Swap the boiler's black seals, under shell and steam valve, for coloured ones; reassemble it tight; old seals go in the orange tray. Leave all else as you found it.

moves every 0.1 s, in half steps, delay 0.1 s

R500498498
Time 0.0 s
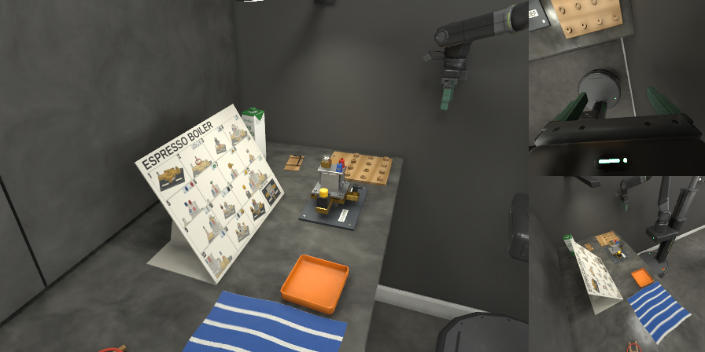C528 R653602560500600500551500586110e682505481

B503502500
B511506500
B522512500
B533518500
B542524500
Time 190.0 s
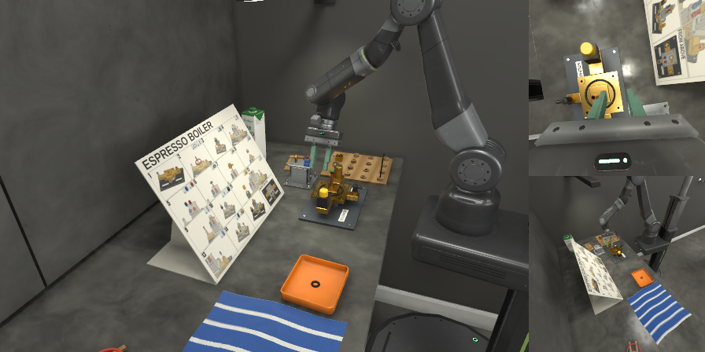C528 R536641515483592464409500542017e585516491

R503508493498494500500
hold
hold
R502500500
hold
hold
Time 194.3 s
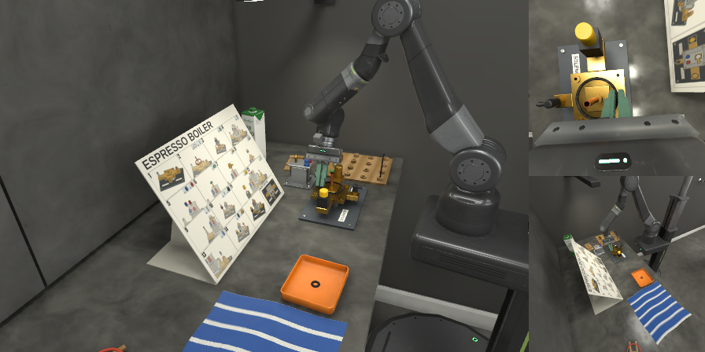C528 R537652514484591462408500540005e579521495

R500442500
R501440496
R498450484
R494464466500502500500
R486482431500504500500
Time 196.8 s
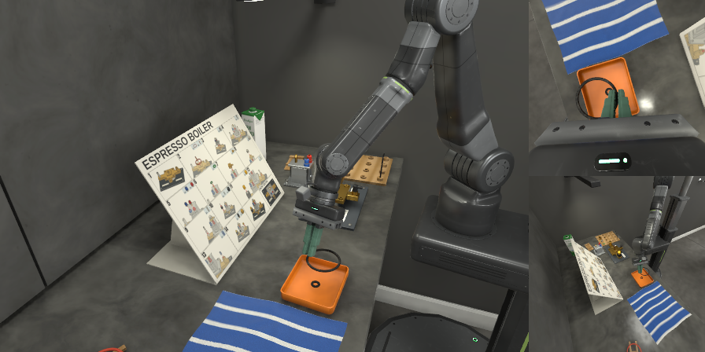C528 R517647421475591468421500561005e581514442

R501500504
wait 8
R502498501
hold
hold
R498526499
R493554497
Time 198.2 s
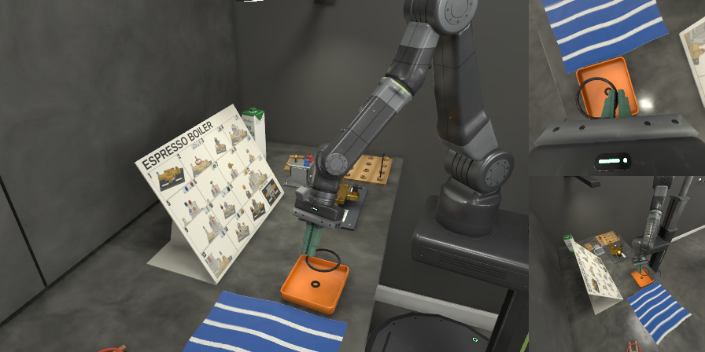C528 R516648421475591468421500561005e581515442

R487568499500502500500
R487566499
R494556499
R500540502500500500510
R502520501500500500508
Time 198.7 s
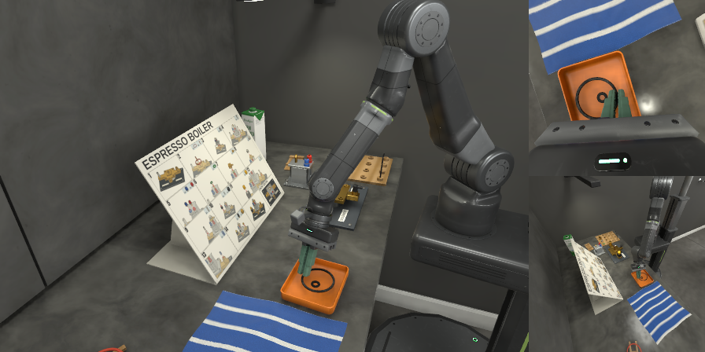C528 R514664420475591468421500562005e567524438

hold
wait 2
R502498501
hold
hold
R502478501
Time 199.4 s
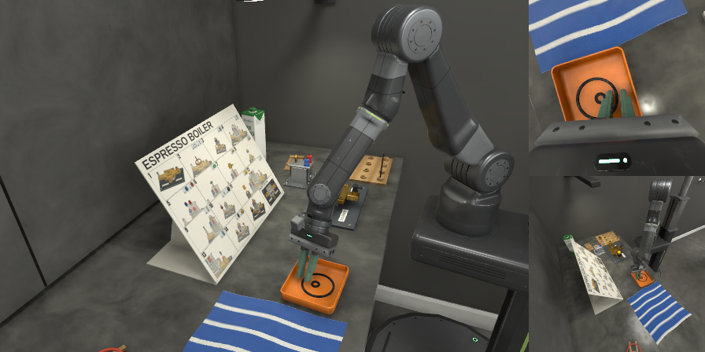C528 R514666420475592468421500562013e565526438

R502454501
R502434500500504502500
R502426500500508500500
R500412502500514500500
R500402502500520500500
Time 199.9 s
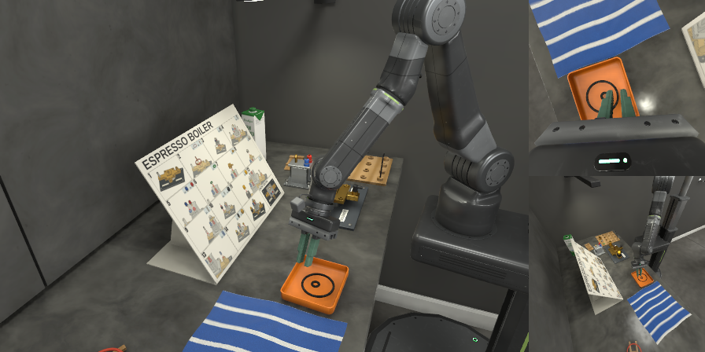C528 R514652420474591469424500565013e575518440

R500396502500524500500
R500398502500524500500
R500408502500520500500
R500426502500516500500
R499458502500510500500
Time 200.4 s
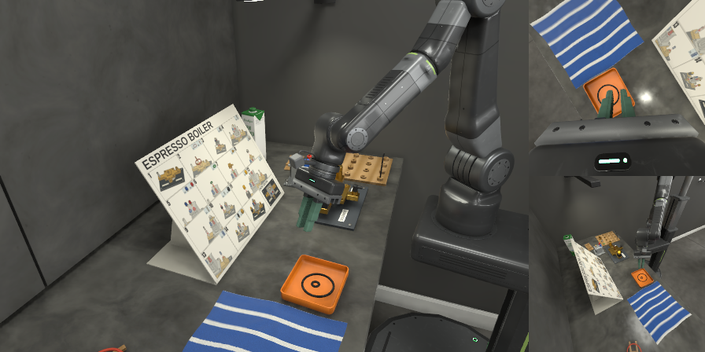C528 R514626421468592475438500578013e596508445

R500484502
hold
hold
B500501500
R500500502 B499508500
B497522500
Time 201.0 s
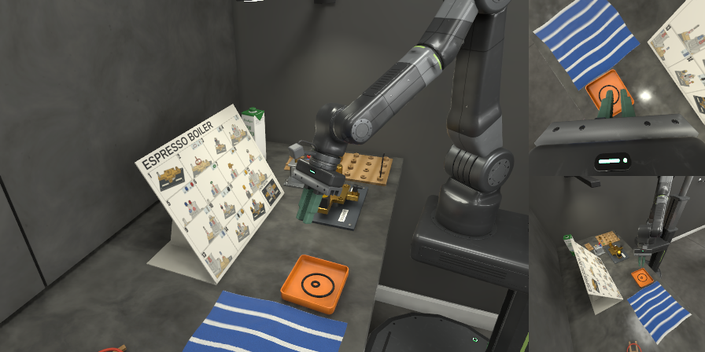C528 R514623421468592476440500580013e600506447

B494537500
B493549500
B492556499
B492558499
B492555500
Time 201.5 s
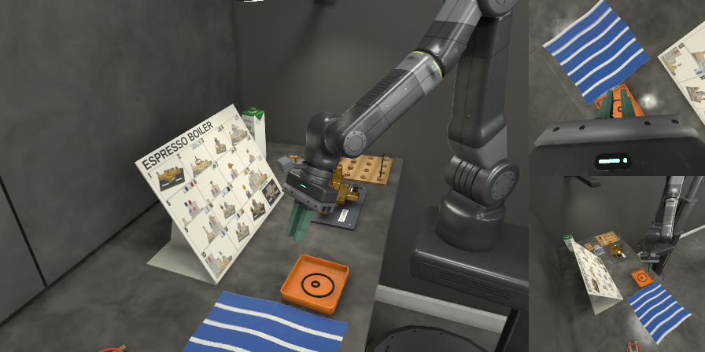C528 R505623402468592476440500580013e592506428

B493547500
B495534500
B498519500
hold
hold
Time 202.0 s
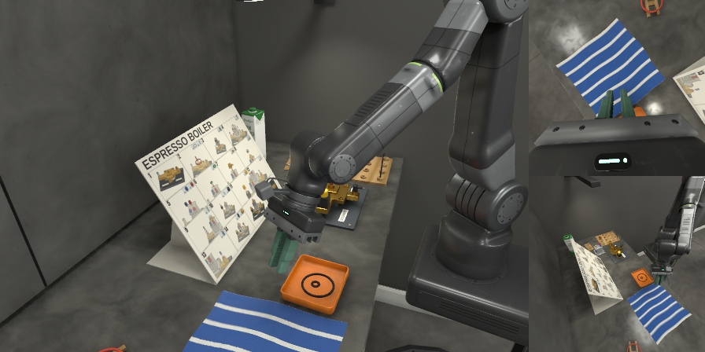C528 R497623382468592476440500580013e584506408

hold
hold
hold
hold
hold
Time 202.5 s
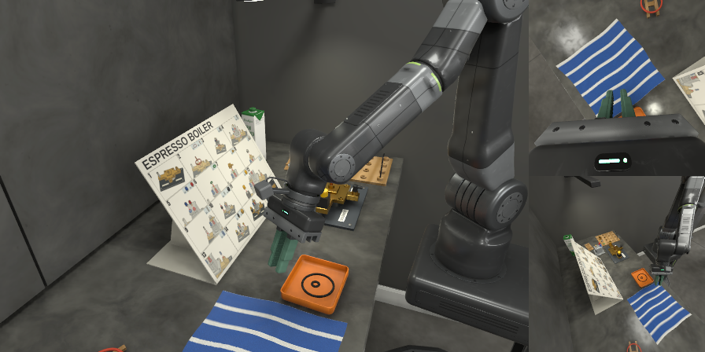C528 R497623382468592476440500580013e583506408

R458514487500498500500
R413532471500496500500
R388544460500496500500
R386540461500496500500
R386538461499496502500
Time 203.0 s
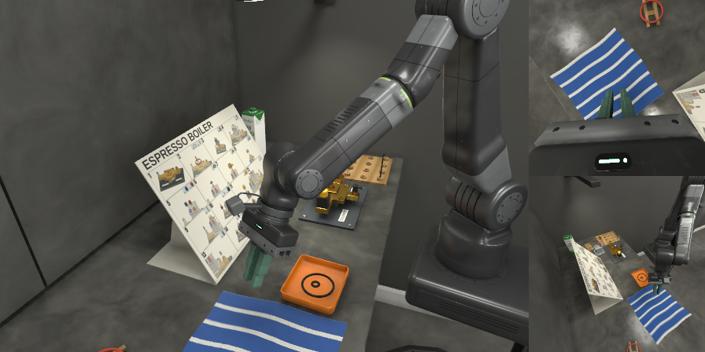C528 R482629377469592476439500579013e569513402

R386540461499496502500
R386540461499496502500
R386540461500496500500
R386540461500496500500
R386540461499496502500
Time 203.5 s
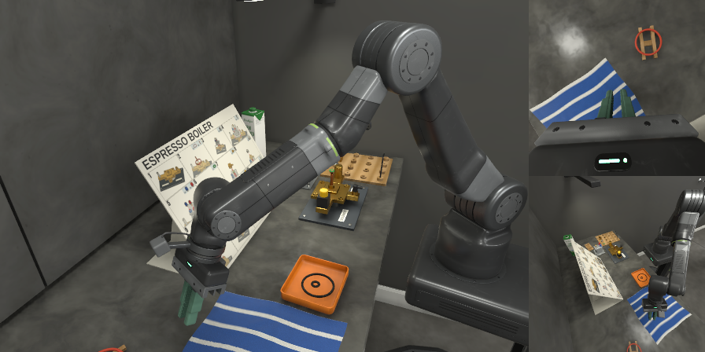C528 R451640366470592474436500576013e543531394

R386540461499496502500
R388538460499496502500
R392538461499496502500
R404532465499496502500
R444518478
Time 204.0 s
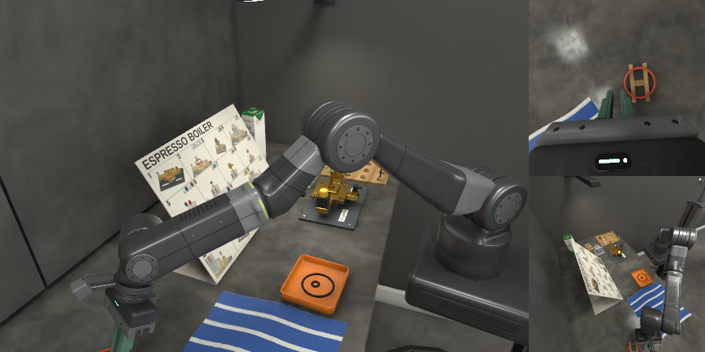C528 R421651356471592473433500574013e523561387

R482504492
R500492500
hold
hold
hold
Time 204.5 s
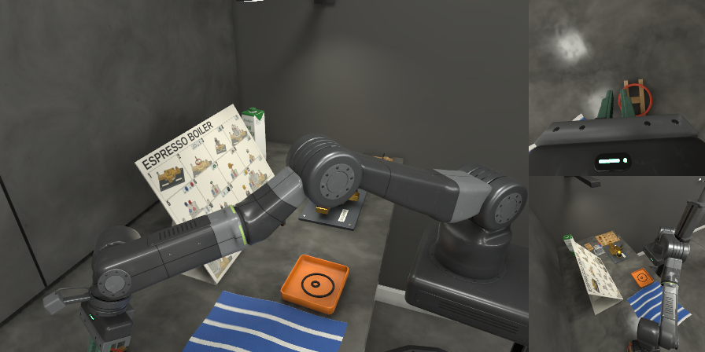C528 R413654353470591472432500573013e518572385

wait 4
R504496501
hold
hold
hold
R508514506
R513532511
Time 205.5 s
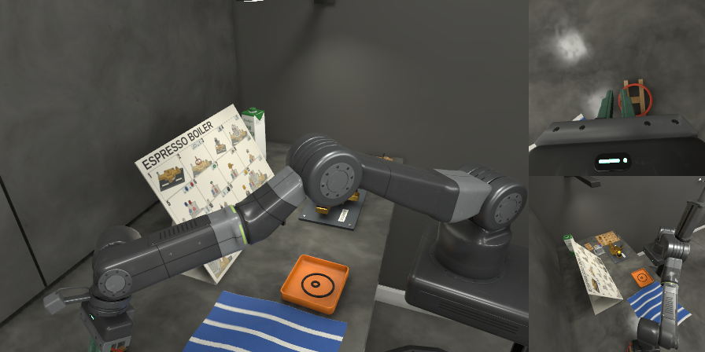C528 R413654353470591472432500573013e518571385

R516540515
R515538513
R511534510
R505526505
R502514501
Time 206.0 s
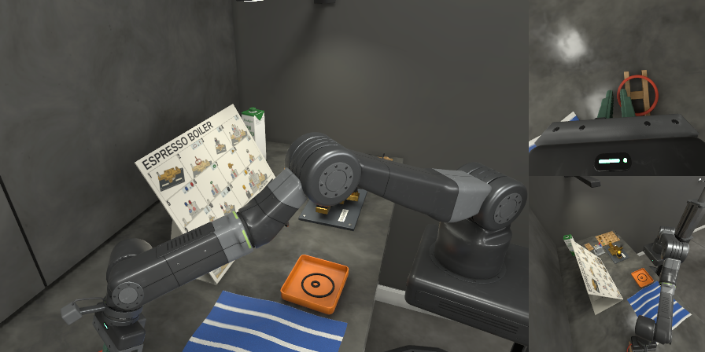C528 R416663356470591472432500573013e518572386

hold
hold
R502498501500500500496
R502498501
R502498501500500500496
hold
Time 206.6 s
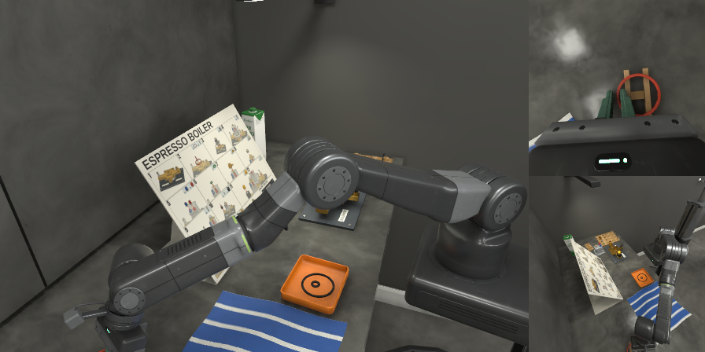C528 R416666356470591472432500573013e517573386

hold
R502496500500500502497
hold
R504496499500500500500
hold
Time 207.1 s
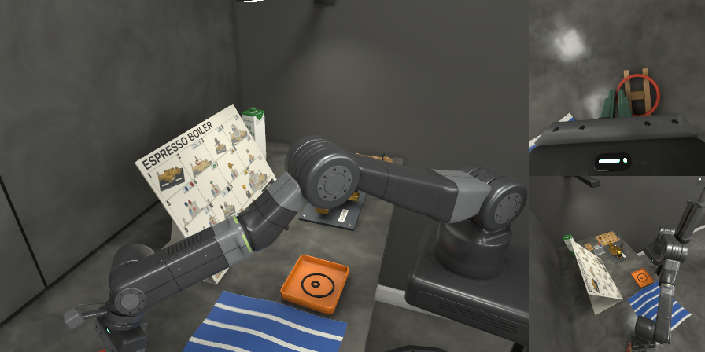C528 R416665356470591472432500573005e517573386

R502498501
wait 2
R510474506
R522450515
R552442539
R580450561500502500500
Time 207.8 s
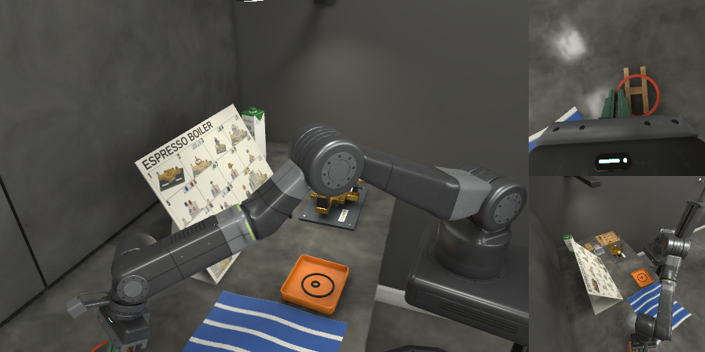C528 R419659359470591472432500573004e519567387

R597452572
R601454573
R600454577501502498500
R598454578
R595454583500504500500
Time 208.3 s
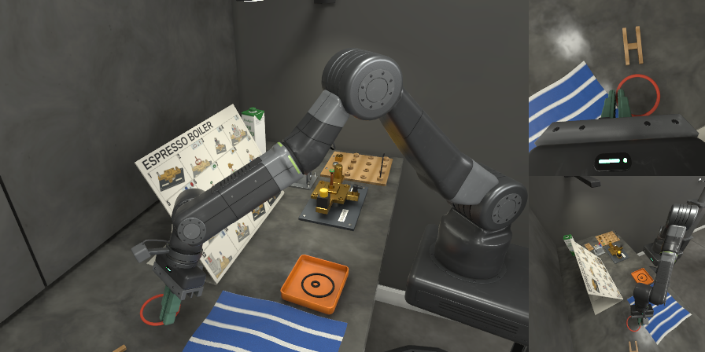C528 R444647378469591473433500575004e534539398

R592454587
R591456590
R589460590501502498500
R589468592
R592474594500502498500
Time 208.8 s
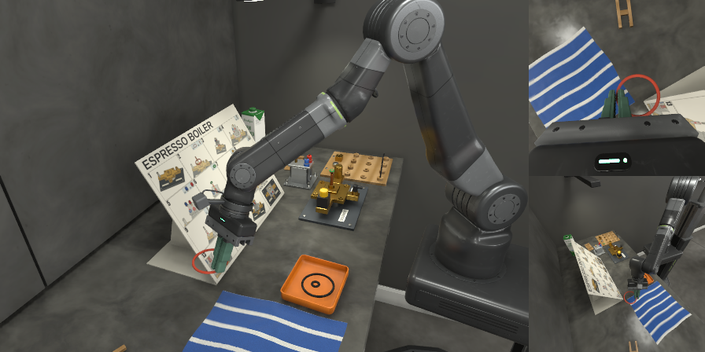C528 R470636403468591474435500576004e556518413

R592480596500502498500
R592480596500504500500
R592480596
R592480596502502500500
R589482598501502498500
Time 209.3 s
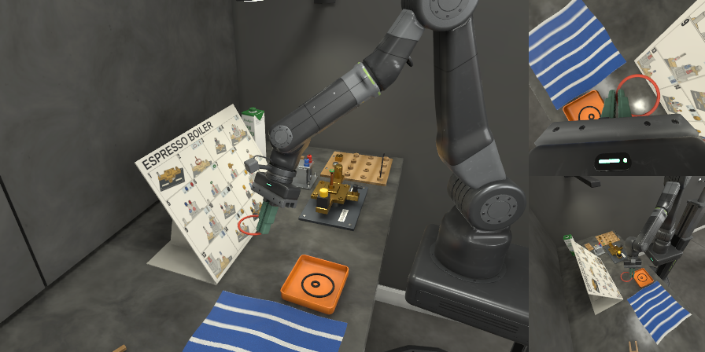C528 R494630428467591474437500578004e574509424

R587482599
R583482602500502498500
R578480607500504500500
R576480608
R574482606502502500500
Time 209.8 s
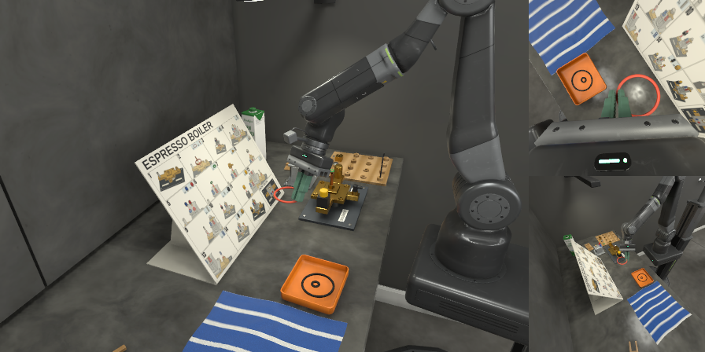C528 R514626453467591474439500579004e586505430

R568484599501502498500
R556486583501502498500
R532492550
R510496518
hold
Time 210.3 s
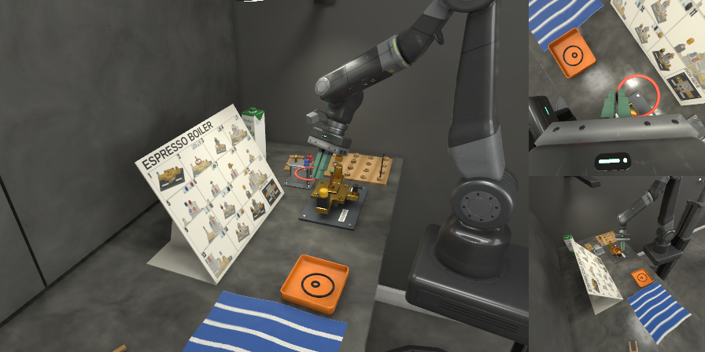C528 R528623472467591475440500580004e592505436

hold
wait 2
R500500500
R498502500
hold
hold
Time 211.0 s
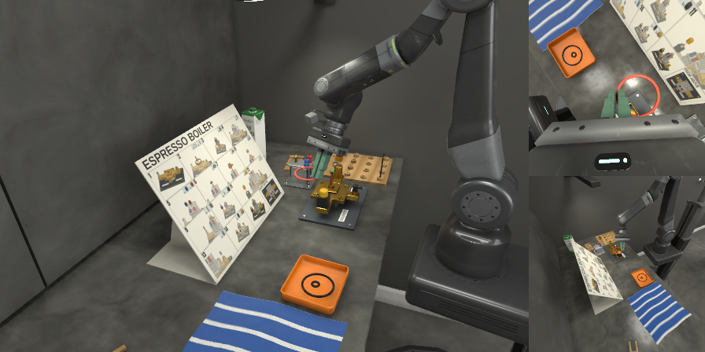C528 R527623472468591476440500580004e591505436

hold
B500499500
B501492500
B503478500
B506463500
B507451500
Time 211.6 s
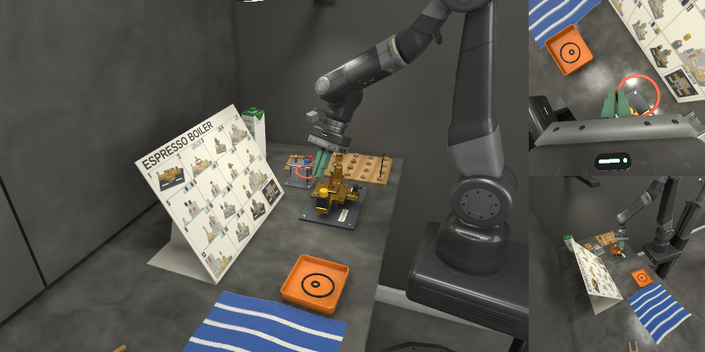C528 R530623480468592476440500580004e595505444

B508444500
B508443500
B508447499
B506456499
B505468500
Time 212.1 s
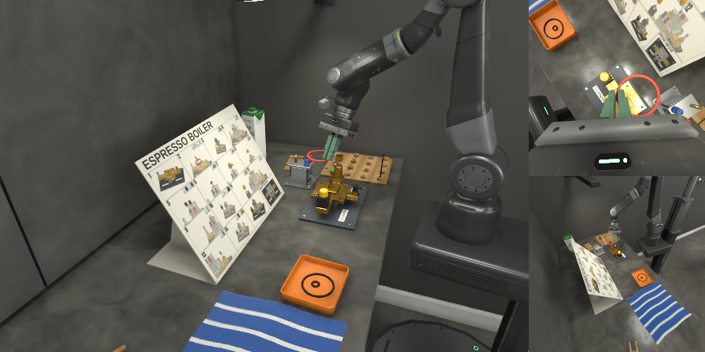C528 R541623505467591475440500580004e604505466

B502484500
hold
hold
hold
hold
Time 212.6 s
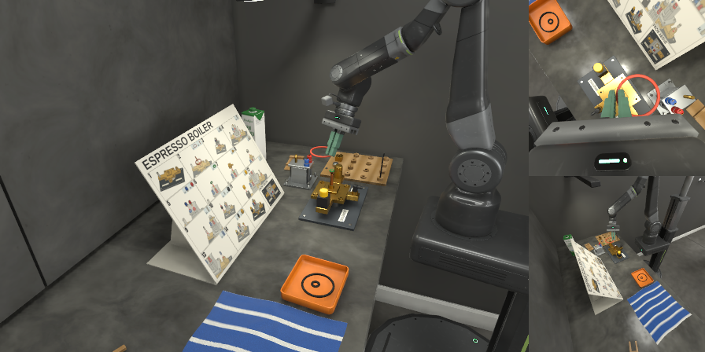C528 R543623510468591476440500580004e607505474

hold
hold
R495506503500540500500
R488512509500578500500
R488512509500588500500
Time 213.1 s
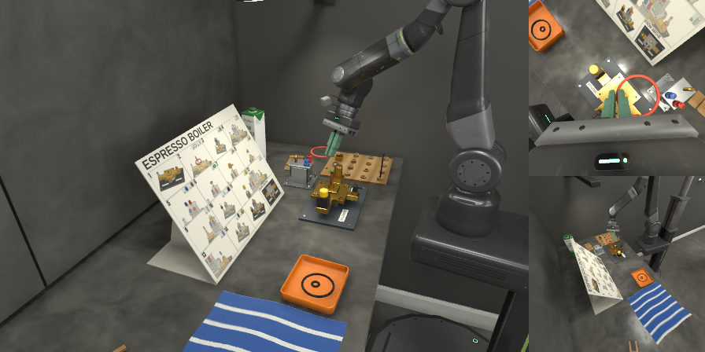C528 R542624511464591482457500590004e608505473

R488510511502584500500
R490510511502578500500
R494510508500570502500
R496508507500562502500
R496508509500558500500
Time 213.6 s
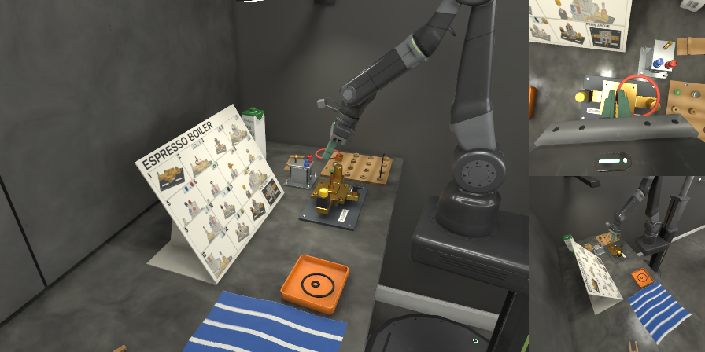C528 R540627514461591511526500597004e609504468

R496508507500558500500
R497510507500558502500
R497508505500558502500
R497508505500558502500
R497510507500568500500
